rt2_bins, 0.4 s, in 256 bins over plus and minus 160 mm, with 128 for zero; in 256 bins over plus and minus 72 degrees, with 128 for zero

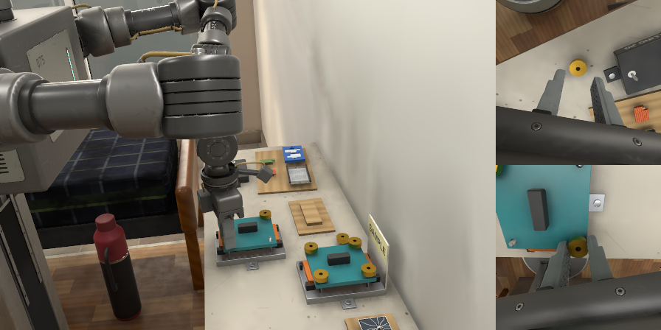R 431 -133 58, 0 0 -100, 30 -95 0, 23. L 414 138 58, 0 0 -100, 54 84 0, 34. Camera 491 -902 592, -1 90 -44, 100 -3 -8

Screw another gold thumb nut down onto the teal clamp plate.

0 128 128 128 128 128 127 167 128 128 128 128 128 128 176
